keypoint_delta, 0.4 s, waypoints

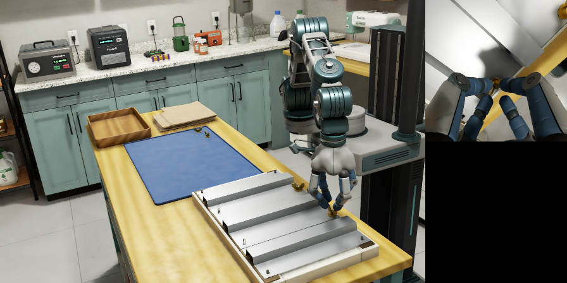R 253 566 936, 0 100 0, 95 0 30, 22, tips 0 -20 157, 21 0 157, 0 21 157, -20 0 158. Base. Camera 650, -3 37 93, 100 9 0

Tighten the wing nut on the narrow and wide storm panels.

R500511501517499470481499527t500500500i500500501m500500500r501500500 B500500500
